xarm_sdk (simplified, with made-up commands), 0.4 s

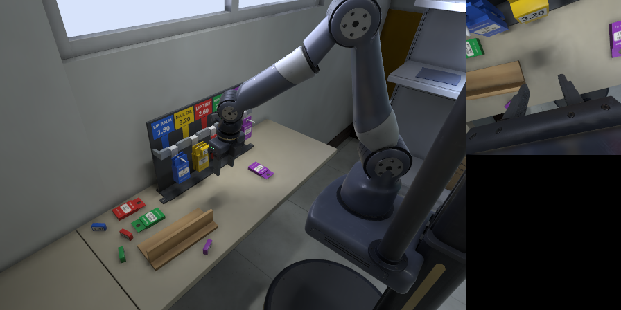R 437 223 172, 12 0 -99, 0 -100 0, 52. Base. Camera -52 728 737, 54 -60 -59, -73 -68 2
arm.set_servo_cartesian([436.7, 223.4, 171.8, -179.7, -6.8, 0.0])
arm.set_gripper_position(405)
base.move(0.0, 0.0, 0.0)

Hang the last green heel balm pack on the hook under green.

arm.set_servo_cartesian([436.5, 225.1, 171.5, -179.9, -6.8, 0.0])
base.move(-3.3, 88.3, 0.2)
